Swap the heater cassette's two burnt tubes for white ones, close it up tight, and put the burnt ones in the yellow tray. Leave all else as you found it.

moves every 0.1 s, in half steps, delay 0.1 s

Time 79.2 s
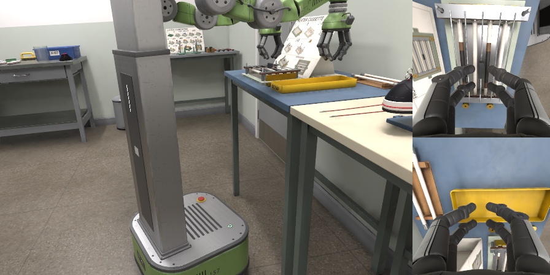C521 R615533527500600500402500481017t518484646i518516646m482517646r482483647e546493501 L571535597500600501402500481023t518519646i518481646m482481647r482519646e497491581

L499538498
L498540501
L498530501t500498500i500502500m500503500r500498500
L497518500t500495500i500504500m500505500r500496500
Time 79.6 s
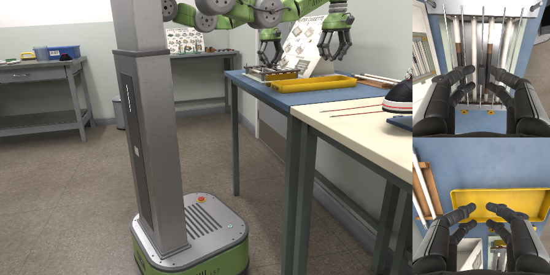C521 R615533527500600500402500481017t518484646i518516646m482517646r482483647e546493501 L571543597500600500402500481022t518519646i518481646m482481647r482519646e497495580

L497508500r500496500
L497502500t500495500i500504500m500505500r500495500
Lt500495500i500504500m500505500r500495500
Lt500495500i500504500m500505500r500495500
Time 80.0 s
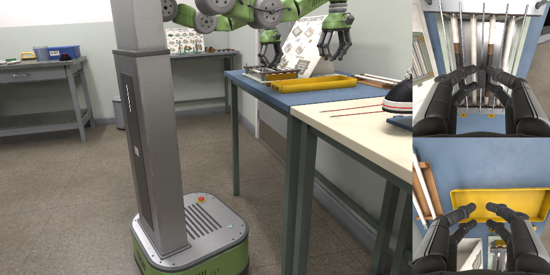C521 R615533527500600500402500481017t518484646i518516646m482517646r482483647e546493501 L571544597500600501402500481012t518513647i518486646m482487647r482514646e497495580

Lt500501500i500504500m500500499r500495500
Li500505500m500500499r500501500
Lt500487494i500516493m500519492r500483492
Lt500475487i500532481m500535480r500467480
Lt500467480i500542469m500544469r500456468
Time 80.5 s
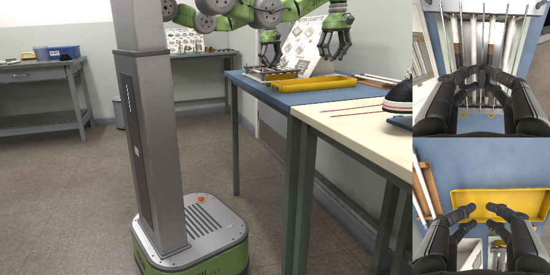C521 R615533527500600500402500481017t518484646i518516646m482517646r482483647e546493501 L571545597500600500402500481006t518512646i518489646m482489646r482512646e497495580

hold
Lm500542469r500458469
hold
L496496498
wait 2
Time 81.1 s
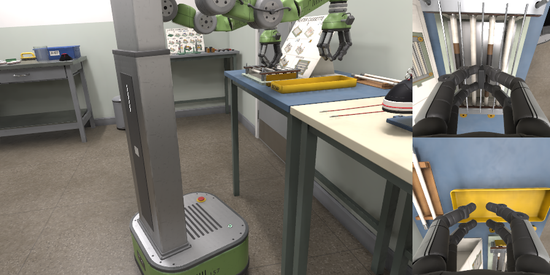C521 R615533527500600500402500481017t518484646i518516646m482517646r482483647e546493501 L571544597500600501402500481005t518510646i518489646m482490646r482511646e496495580

hold
L497494500
L497488500
L497480500500500500500
L497474500
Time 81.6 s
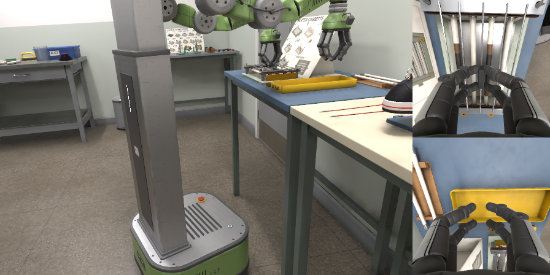C521 R615533527500600500402500481017t518484646i518516646m482517646r482483647e546493501 L571542597500600500402500481005t518510646i518489646m482490646r482511646e496494580

L497468500
L497464502
L494468519498508501500
L489476538498520501500
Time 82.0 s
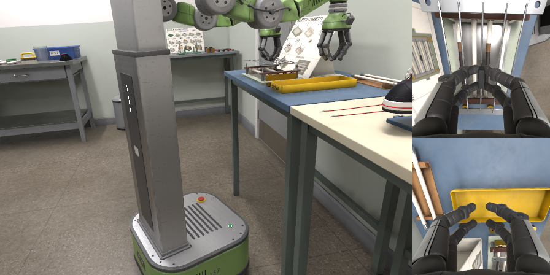C521 R615533527500600500402500481017t518484646i518516646m482517646r482483647e546493501 L570536599500600500401500484005t518510646i518489646m482490646r482511646e497491581

L482484566500540500500
L477490592500560500500
L474494605500572500500
L473496608502576499500
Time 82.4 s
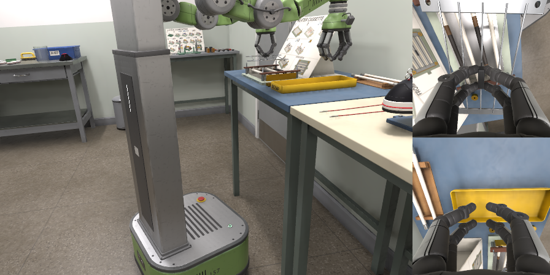C521 R615533527500600500402500481017t518484646i518516646m482517646r482483647e546493501 L567534616500600499403500524005t518510646i518489646m482490646r482511646e498491588

L473498608502578499500
L473498608503578500500
L472498606503578500500
L472498606503576500500
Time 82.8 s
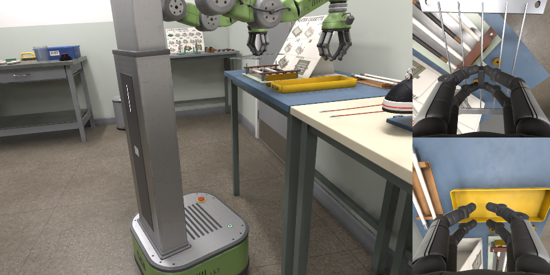C521 R615533527500600500402500481017t518484646i518516646m482517646r482483647e546493501 L561534640500600500432500573005t518510646i518489646m482490646r482511646e499493599

L472504606502574499500
L476516601502570499500
L479538578503552500500
L486558551503534500500
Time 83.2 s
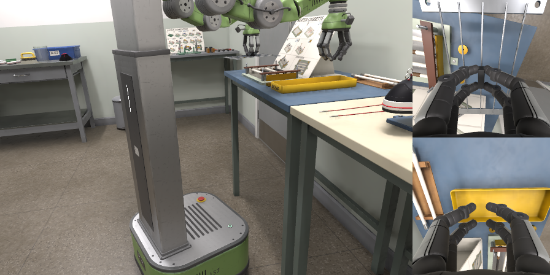C521 R615533527500600500402500481017t518484646i518516646m482517646r482483647e546493501 L556538661499600499474501597005t518510646i518489646m482490646r482511646e501493610

L492568523502516499500
L496564505
L499552496
L501538494
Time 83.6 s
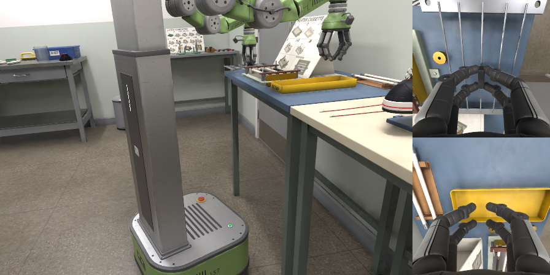C521 R615533527500600500402500481017t518484646i518516646m482517646r482483647e546493501 L555552664500600499482501598005t518510646i518489646m482490646r482511646e500497612

L499522496r500459471
L499510498
L499504498
L500502497t500476487i500533480m500534479r500467480
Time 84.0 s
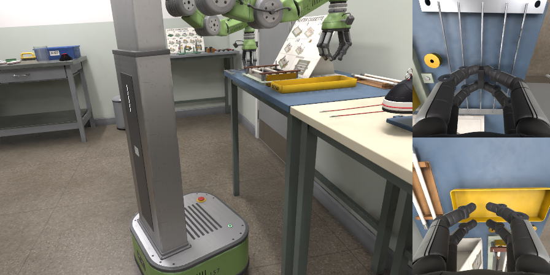C521 R615533527500600500402500481017t518484646i518516646m482517646r482483647e546493501 L555556664500600500481500598005t518510646i518489646m482490646r482511646e500498611

Lt500491497i500513495m500513495r500488495
Lt500501500i500499500m500500501r500500501
Lt500501500m500499500r500501500
Lt500501499i500499499m500499499r500501499
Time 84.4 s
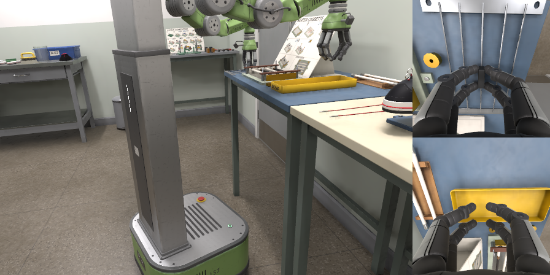C521 R615533527500600500402500481017t518484646i518516646m482517646r482483647e546493501 L556556664500600500481500598010t518513647i518487647m482487647r482513647e500498611

Lt500501499i500499499m500498499r500501499
Lt500505499i500494499m500494499r500505499
Lt500509500i500491500m500491500r500508500
Lt500506501i500493501m500493501
Lt500503501r500504501
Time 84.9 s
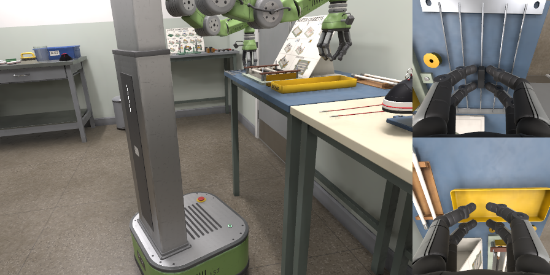C521 R615533527500600500402500481017t518484646i518516646m482517646r482483647e546493501 L556556664500600500481500598023t518520646i518481646m482481646r482519646e500498611

hold
hold
L497478500t500502500i500498500m500498500r500502500e500484500
L498456497
